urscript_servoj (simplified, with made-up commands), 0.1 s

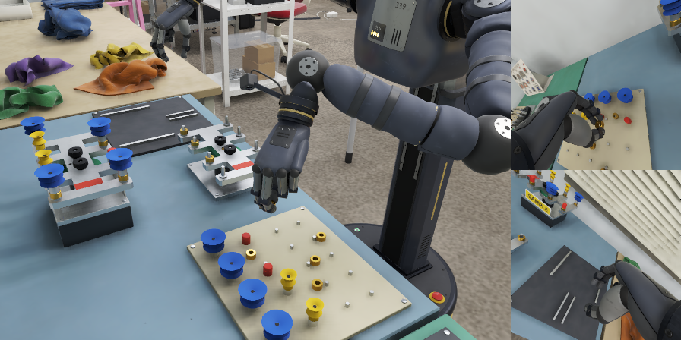R joints 114 74 -112 112 -108 60 -136, 536 -348 183, 0 0 -100, 100 0 0, 37, tips 15 21 124, 24 72 125, 6 73 125, -10 40 66, -21 39 59. L joints 58 40 -53 101 31 -100 74, 600 259 105, -1 0 -100, -83 -56 0, 10, tips 15 -33 125, 24 -58 125, 6 -58 126, -10 -42 56, -22 -41 51. Torso joints 651. Base. Camera 934 791 547, -42 -74 -52, -87 49 1
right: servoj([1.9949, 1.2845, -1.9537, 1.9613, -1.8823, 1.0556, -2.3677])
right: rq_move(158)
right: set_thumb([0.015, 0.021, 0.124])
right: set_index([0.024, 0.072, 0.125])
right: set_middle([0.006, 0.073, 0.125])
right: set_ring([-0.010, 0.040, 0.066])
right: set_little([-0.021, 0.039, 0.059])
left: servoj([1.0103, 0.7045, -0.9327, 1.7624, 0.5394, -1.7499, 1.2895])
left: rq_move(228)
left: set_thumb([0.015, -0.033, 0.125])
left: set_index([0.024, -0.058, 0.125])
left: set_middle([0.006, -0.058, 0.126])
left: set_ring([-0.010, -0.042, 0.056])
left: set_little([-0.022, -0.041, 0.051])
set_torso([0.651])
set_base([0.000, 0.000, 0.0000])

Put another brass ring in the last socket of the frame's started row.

right: servoj([1.9933, 1.2851, -1.9546, 1.9618, -1.8841, 1.0532, -2.3666])
right: rq_move(157)
right: set_index([0.024, 0.073, 0.125])
right: set_middle([0.006, 0.073, 0.126])
right: set_little([-0.021, 0.040, 0.059])
left: servoj([1.0358, 0.6413, -0.9565, 1.7720, 0.5689, -1.6881, 1.1842])
left: rq_move(255)
left: set_thumb([0.016, -0.044, 0.121])
left: set_index([0.023, -0.053, 0.124])
left: set_middle([0.006, -0.053, 0.124])
left: set_ring([-0.010, -0.043, 0.056])
left: set_little([-0.021, -0.041, 0.051])
set_torso([0.652])
